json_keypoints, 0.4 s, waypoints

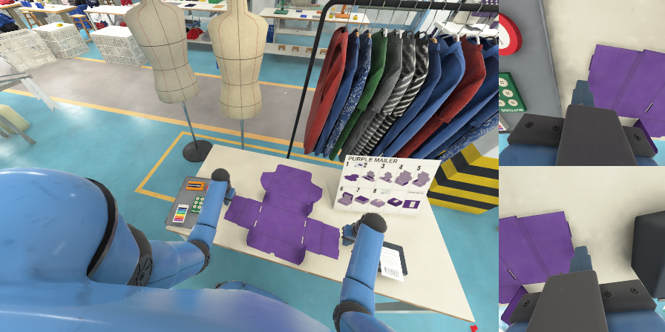R 479 -302 34, 0 2 -100, 0 -100 -2, 0. L 483 284 35, 0 -3 -100, -1 -100 3, 0. Camera 101 25 882, 59 21 -78, 33 -94 0
{"right": {"points": [478.6, -304.8, 154.2, 478.9, -292.1, 34.5, 478.9, -312.1, 34.0]}, "left": {"points": [482.9, 287.2, 154.7, 483.4, 274.0, 35.0, 483.6, 294.0, 34.5]}}

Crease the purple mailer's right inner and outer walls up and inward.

{"right": {"points": [475.3, -309.0, 152.4, 475.1, -296.8, 32.6, 475.1, -316.8, 32.3]}, "left": {"points": [478.9, 291.4, 152.5, 479.0, 278.6, 32.8, 479.1, 299.0, 32.4]}}
